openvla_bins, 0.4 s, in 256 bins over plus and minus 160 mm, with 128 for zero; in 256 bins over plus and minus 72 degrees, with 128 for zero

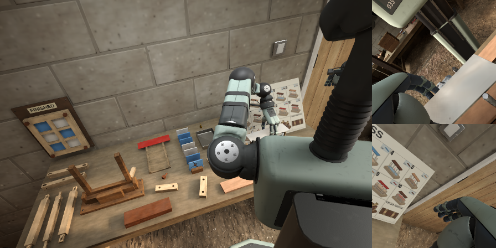R 643 -153 821, 12 78 61, 23 -62 75, 81, tips 13 -10 103, 18 89 104, 3 90 105, -11 90 102. L 391 39 891, 10 80 59, -27 -55 79, 52, tips 12 -6 104, 21 -71 105, 5 -71 105, -8 -35 51. Base. Camera 779, -12 -79 -61

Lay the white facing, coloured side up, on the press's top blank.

128 128 128 128 128 128 255 128 128 128 128 128 128 128 128 128 128 128 128 128 130 129 128 128 128 118 128 128 128 128 128 128 128 128 128 128 128 128 128 128 128
